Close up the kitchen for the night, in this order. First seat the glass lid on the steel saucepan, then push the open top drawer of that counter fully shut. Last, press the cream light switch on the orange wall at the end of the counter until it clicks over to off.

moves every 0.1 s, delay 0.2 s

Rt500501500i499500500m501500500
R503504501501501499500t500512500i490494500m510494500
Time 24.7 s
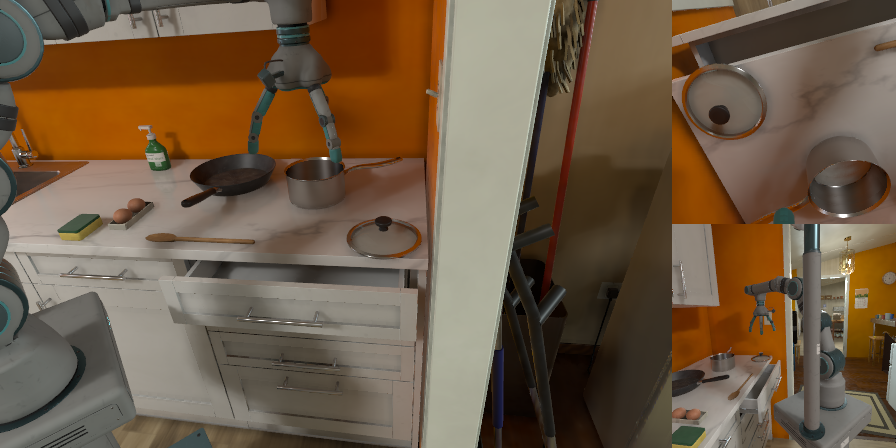C529 R477562448500600500441500581184t500394679i591553679m409553679e390502387

R508510502503504498500
R512514502504506497500t500510499i491495499m509495499
R513514502504506496500t500507499i491495499m509495499
R513515503504506496500t500506500i490494500m510494500
R513516503504506496500t500506500i490494500m510494500
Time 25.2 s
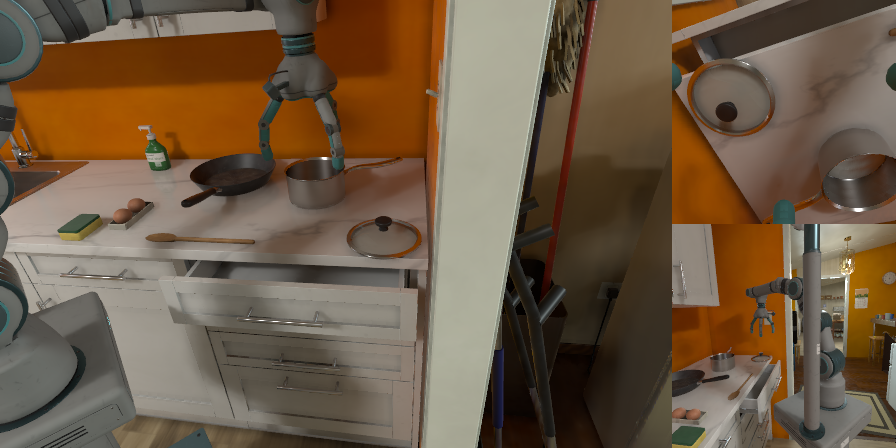C529 R481566449503600504446498584163t500408679i579546679m421546679e390502386

R513516503504506496500t500506500i489494500m511494500
R514515503505506496500t500507500i490494500m510494500
R513515502505507496500t500508500i490494500m510494500
R513516502504507496500t500509500i490494500m510494500
R513515503504506496500t500509500i490494500m510494500
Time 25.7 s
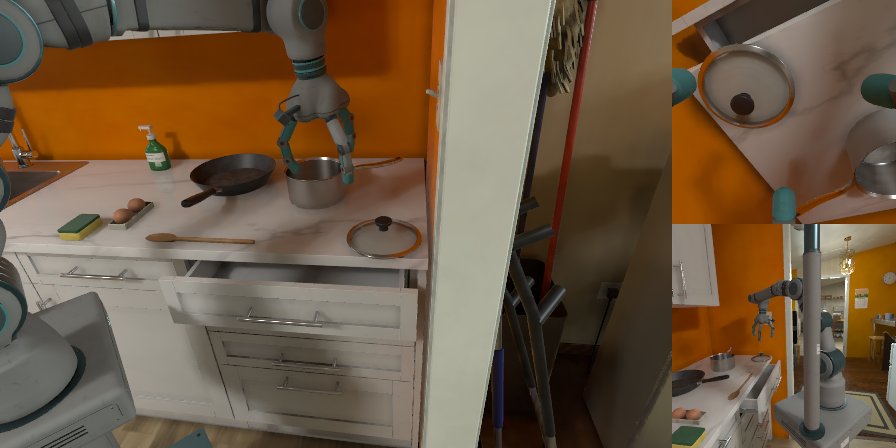C529 R490576451512599512458494590128t500420679i561535679m439535679e391502386

R513516503505506496500t500509500i490494500m510494500
R513515503505506495500t500509500i490494500m510494500
R513516503504506496500t500510500i490494500m510494500
R514516503504506496500t500512500i490494500m510494500
R514516503505506496500t500512500i490494500m510494500
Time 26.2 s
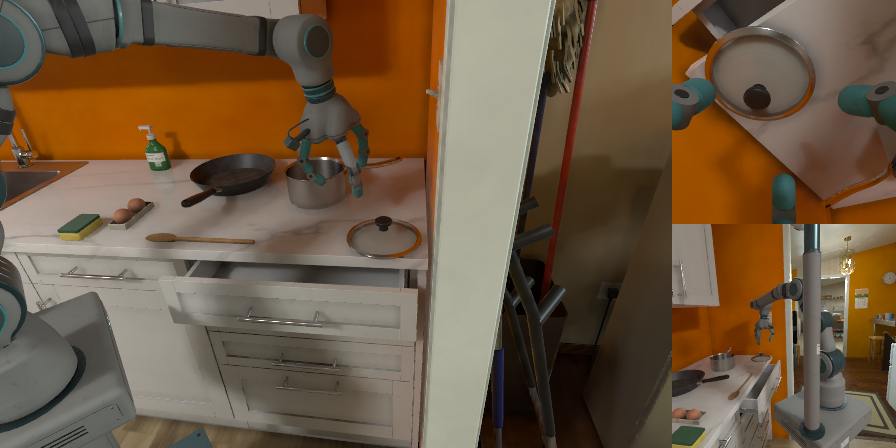C529 R498585453521596518468490594094t500436679i546526679m454526679e392503386

R513516503505507496500t500512500i495498500m505498500
R512516503504507496500t500512500i496498500m504498500
R513515503504506496500t500504500i499499500m501499500
R513516503504506496500t500506499i489494497m511493497
R513516503505506495500t500505500i499500500m501500500
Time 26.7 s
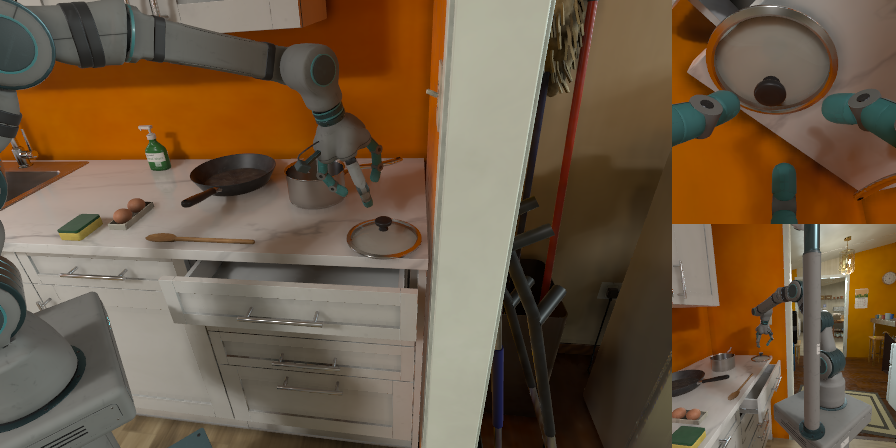C529 R505593455529593522478484596068t500453679i537521679m463522679e394504386

R513515503505506495500t500508498i492495497m509495497
R512515503504506496500t500502500i505502501m495503501
R512515503504506496500i504502501
R509510502503504497500t500498501m494503502
hold
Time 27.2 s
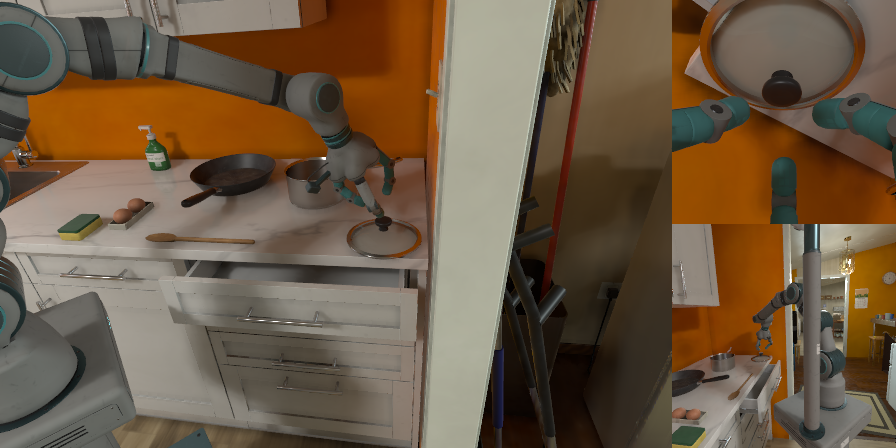C529 R512602457538589525488478597057t500459678i533518678m468519678e396506388

hold
hold
R500501500m501499500
R502507502t500504500i496498500m505498500
R503514504m505498500
R504520505t500504500m505498500
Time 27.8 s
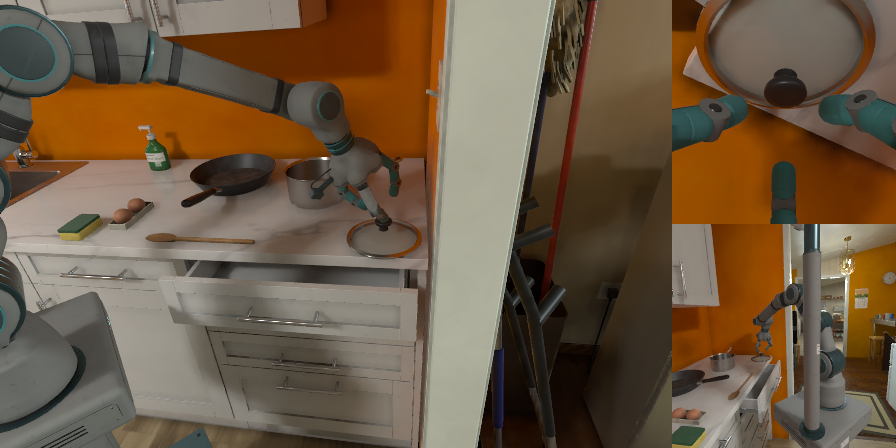C529 R514604457541588526490476597062t500458678i536520679m464520679e398508389

R505521505t500504500i496498500m505497500
R504519504t500504501m504497500
R503513503t500504501i496498501m505497500
R502506501t500505500i496498500m505497500
Rt500506500i496497500m505497500
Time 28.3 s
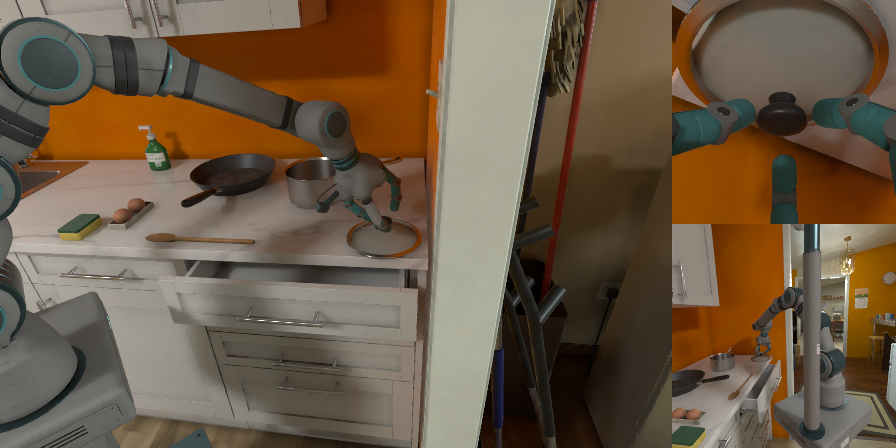C529 R516614459541588526490476597049t500465679i530517679m471517679e401511392

Rt500503500i495497500m505497500
Rt500499500i496497500m505497500
Ri500500499m505497500
Rt500500499i501500499m505497499
Rm505497500
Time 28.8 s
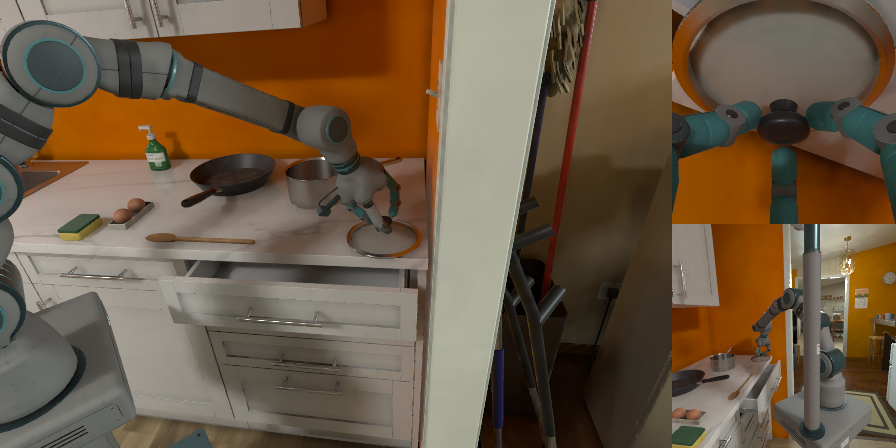C529 R517615460541588526490476597036t500469679i525515680m479512679e402512393

Rt500505498i494496498m506497497
R499500500500501500500t500513495i483490492m516491490
Rt500518492i478487488m521488485
R500500500
Rm519488487
hold
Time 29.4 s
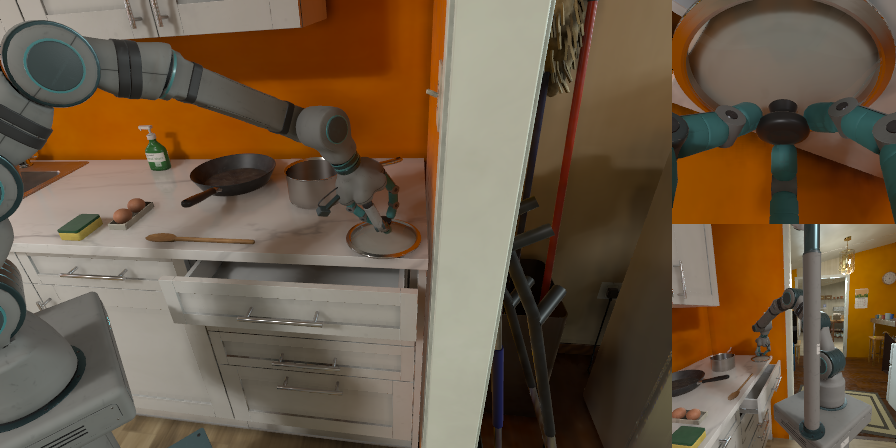C529 R517616460541588525491476597031t500471678i524514678m484510678e402512393

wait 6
R497493505501499499500
R493484510501498499500
R489472517502497498500t500518492i477488487m520488487
R485464522502496498500t500520490i475487485m522486484
R482460525501496498500t500522489i472485483m525485482
R480460528502495498500t500523488i471484481m526484480
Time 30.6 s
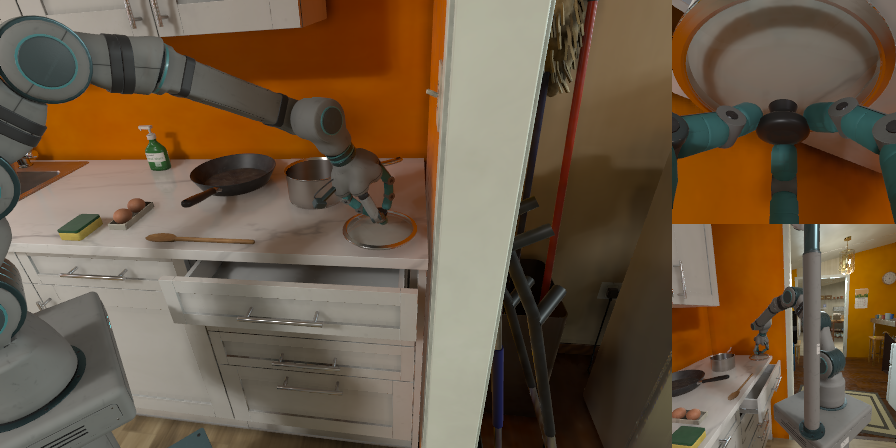C529 R514609464542586528488475596031t500471678i524514678m484510678e399510392

R478464531502494498500
R477469533502493498500i472484482m526484481
R475476537501491499500
R473482539501490499500
R471490541501490499500
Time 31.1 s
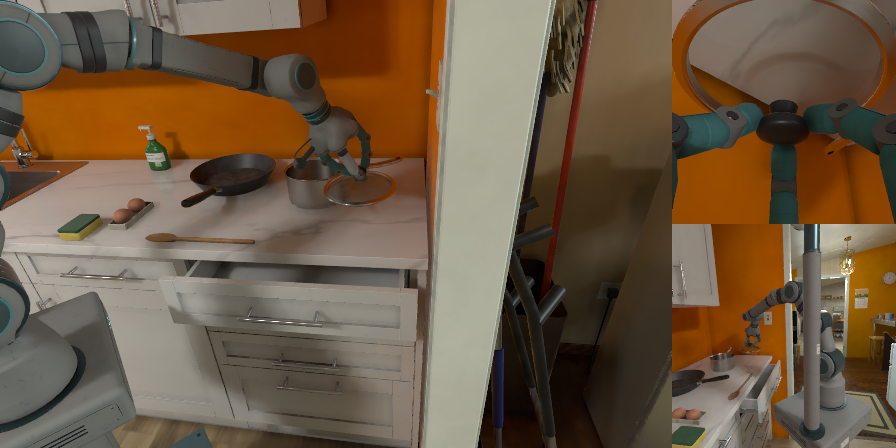C529 R502590481542584535477473593030t500471678i523514678m484509678e390505391

R471496542501489500500
R471500542500489501500
R472500541500490500500
R472502541501493500500
R473503540501495500500
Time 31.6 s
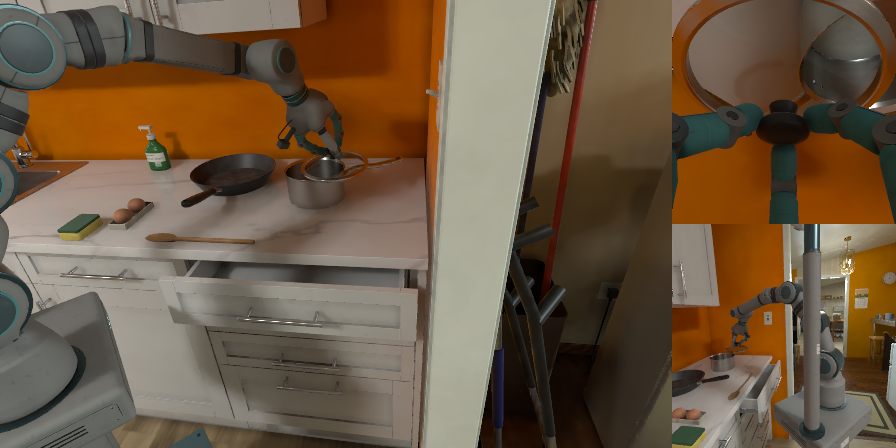C529 R486585504535583543459472587030t500471678i523514678m484509678e388507398

R477504533
R483503523
R492501512
hold
hold
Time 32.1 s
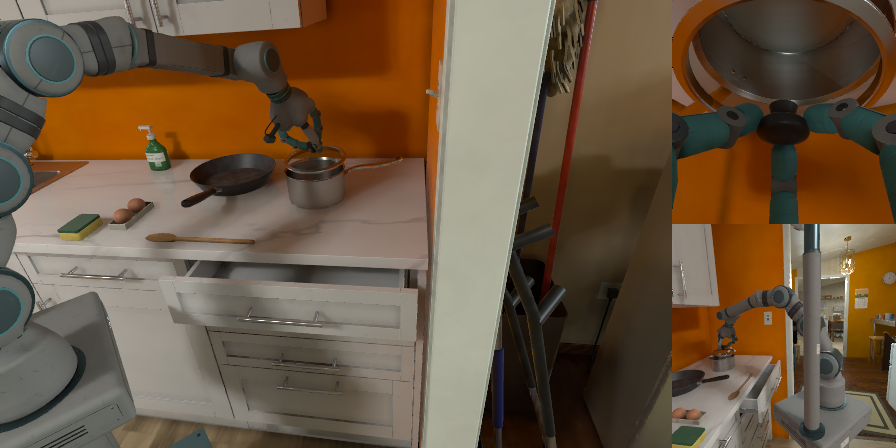C529 R473587524532583546452473583030t500471678i523514678m484509678e386511407

R500499499
hold
R500503500499500501500
R500507500497500501500
R500509500496500501500
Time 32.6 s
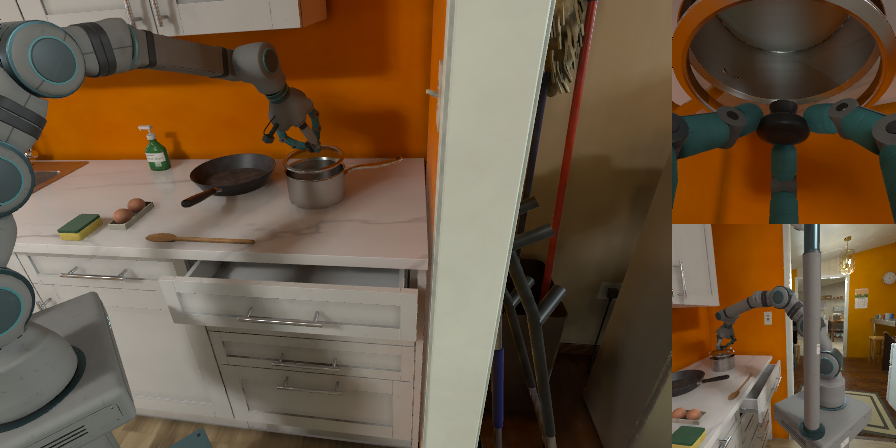C529 R472587524532583546452472583030t500471678i523514678m484509678e386512407

R500508500497500501500
R500508500
R500507500499500500500
R500505499
R500502499
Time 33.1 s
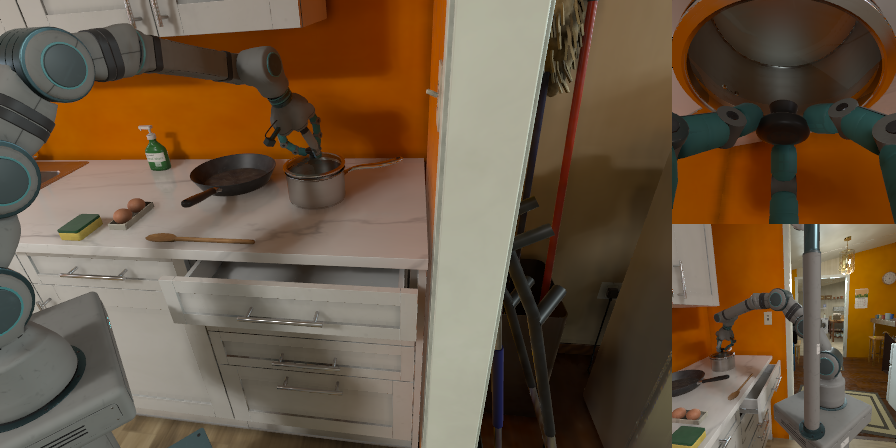C529 R472593525530586542452475584030t500471678i523514678m484509678e388514410

R500501500
R500500500
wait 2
Rt500512495i485491492m514492492
R500499500t500499500i499500500m501500500
Rt500498500i502501500m498501500
R500499500t500496500i503502500m497502500
R500498500t500491500i508505500m487508500
Rt500490500i509505500m485509500
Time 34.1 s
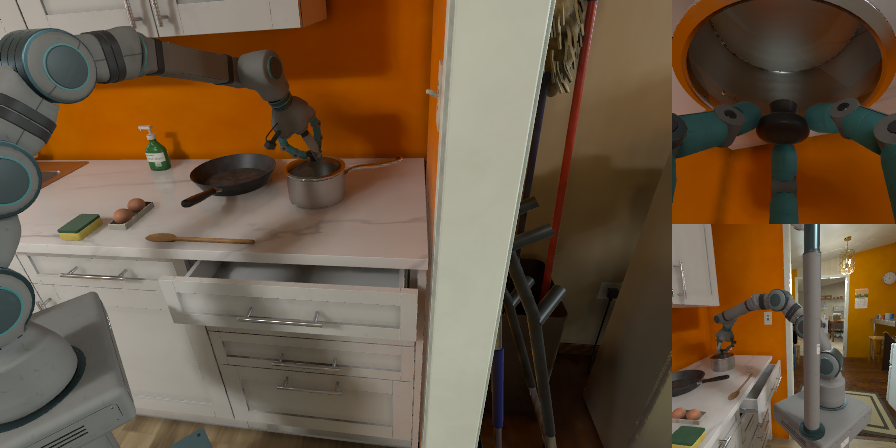C529 R472594524530586541452476585034t500469678i525515678m482510679e388514411

R500498500t500496500i505502500m489507500
Rt500501500m495503500
hold
hold
hold
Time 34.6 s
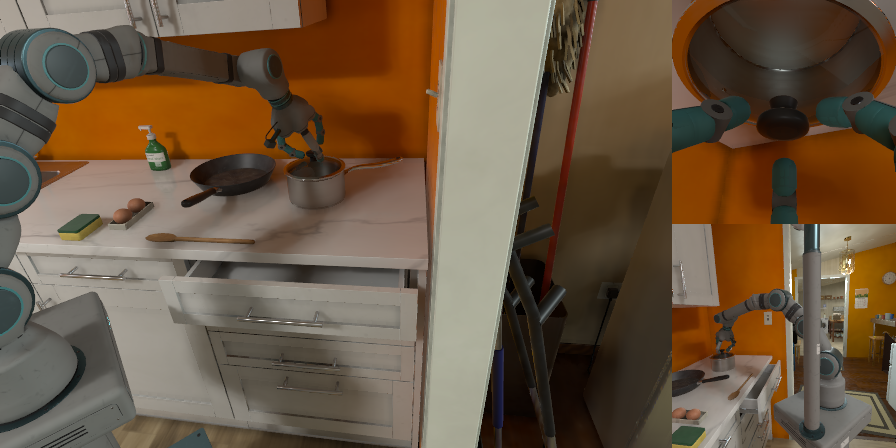C529 R472593525530586541452476585056t500462678i533519678m467519679e388514410

R497494495t500497500i503502500m497502500
R493487488
R490483476499499500500m497501500
R488486464498497501500
R489491455497495502500i501500501
R491498449495495502500
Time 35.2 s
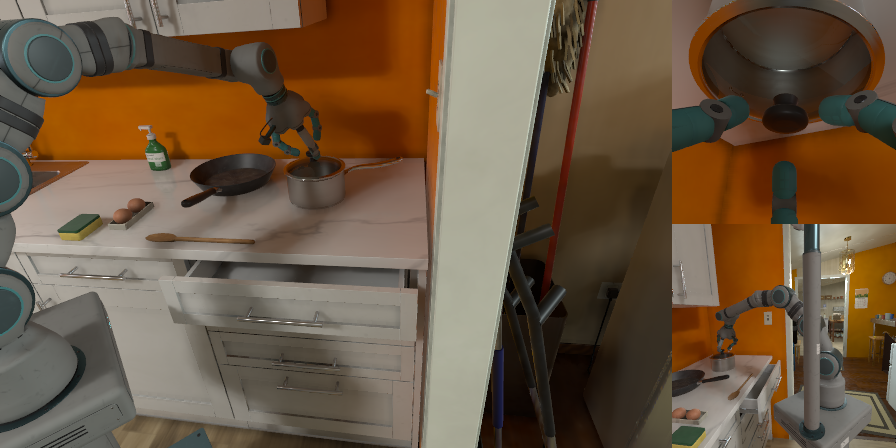C529 R470589519530586541452477584062t500459678i535521678m464521679e385510405

R492502447495495503500
R492503447495494503500
R492505447494494503500
R493506447494494503500
R493506447494494502500
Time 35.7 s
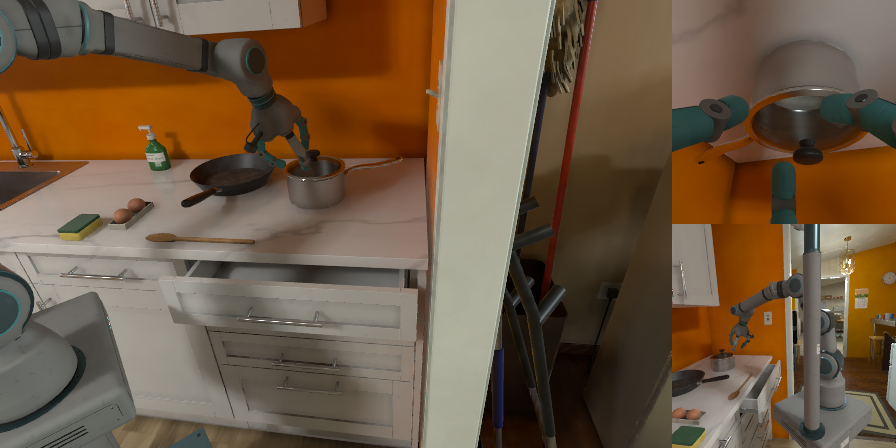C529 R464587488522590538443480580063t500459678i537521679m464521679e377499383

R493506447494494502500
R493506448494494503500
R493506448494494503500
R494505447494494503500
R493506447494494503500
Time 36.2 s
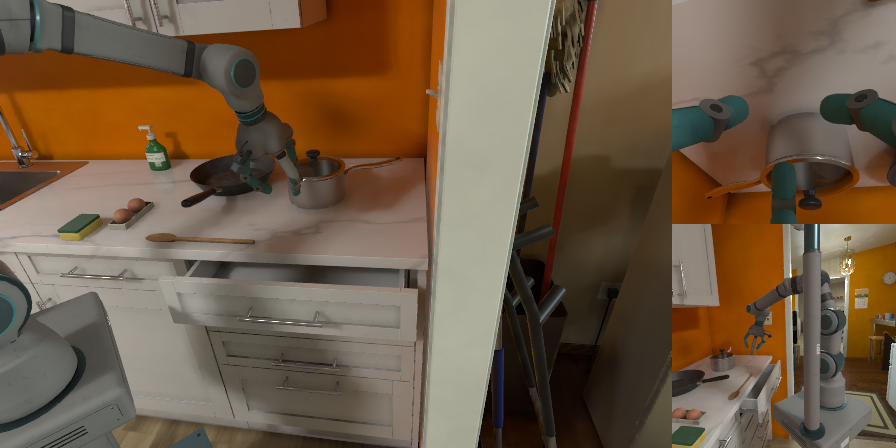C529 R460591461516593532436485575063t500459678i537521679m464521679e371496371

R493507448494494502500
R493509448494494502500
R494514449494494503500
R494520451495495503500
R494527455495496502500
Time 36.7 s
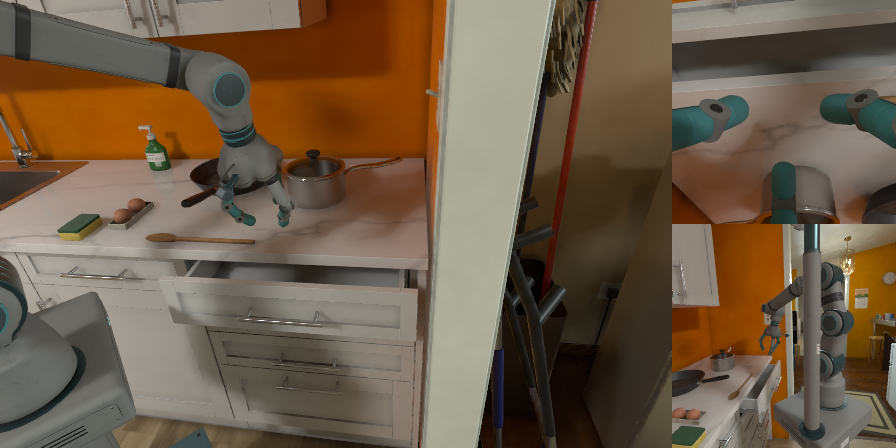C529 R456594432509596525428489568063t500459678i537521679m464521679e362495361

R495533460496496501500
R496540466496497501500
R496545472497498501500
R497549479
R498551485499499500500e523501512
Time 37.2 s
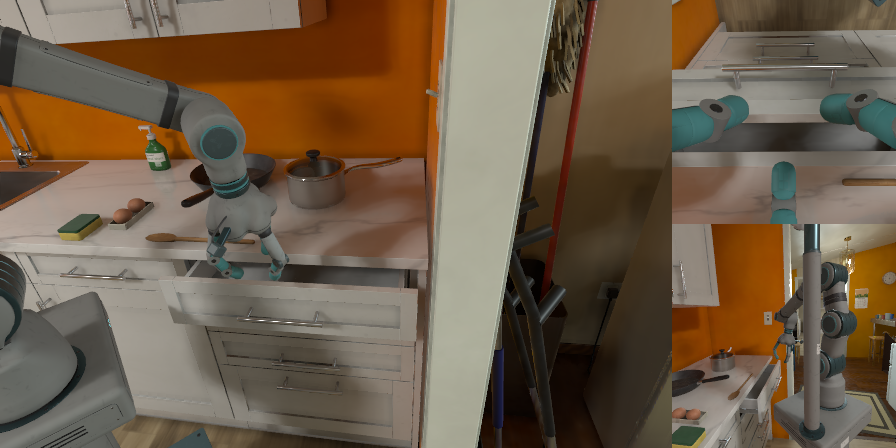C529 R452611408503598519422491562063t500459678i537521679m464521679e360496359

R498551488e527502514
R498551490
R498552491
R499552492
R499552493
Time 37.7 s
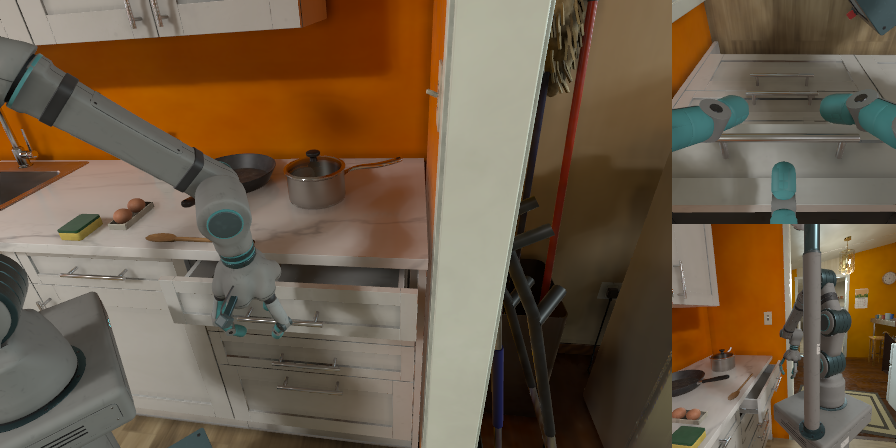C529 R451642399502598518421490561063t500459678i537521679m464521679e378499368

R499549494
R500540496
R500530499
R500516500
hold
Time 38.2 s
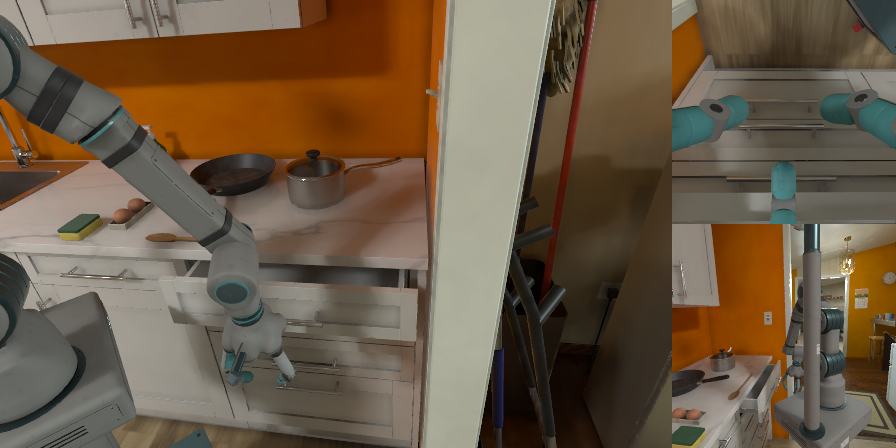C529 R450667396502598518421491561063t500459678i536521679m464521679e394506375

hold
hold
R501500508
R503500517
R504500521
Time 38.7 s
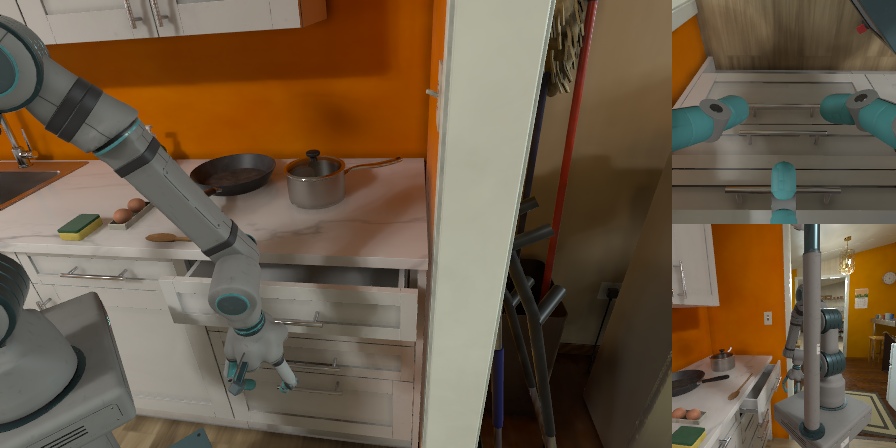C529 R451671396502598518421491561063t500459678i537521679m464521679e397508376

R503500523
R504500526501501500500
R504500527
R504500527m499501501
R504500527
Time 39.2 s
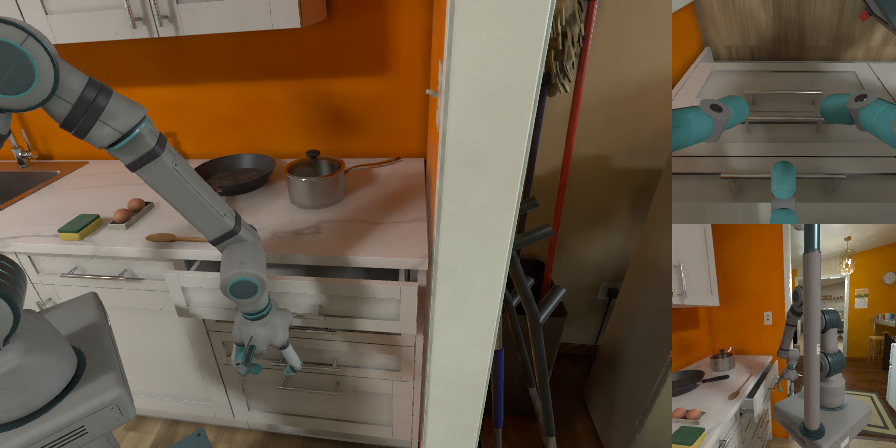C529 R452671407503598518422490562063t500459678i537521679m464520679e398510381

R504500526501500499500m499501500
R504500525
R504500523
R504500520501500500500
R502500516
